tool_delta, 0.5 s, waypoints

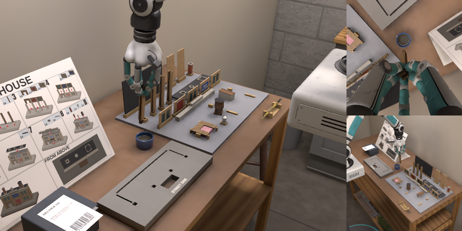R -68 513 1050, -4 100 2, -85 -5 53, 7, tips 0 -13 147, 13 -3 146, 6 8 146, -7 9 146, -11 -2 145. Base. Camera 690, 2 49 87, 100 -4 0

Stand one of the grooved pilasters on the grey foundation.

R666395496503501504498t500520488i476503484m488482486r514482485l521500486
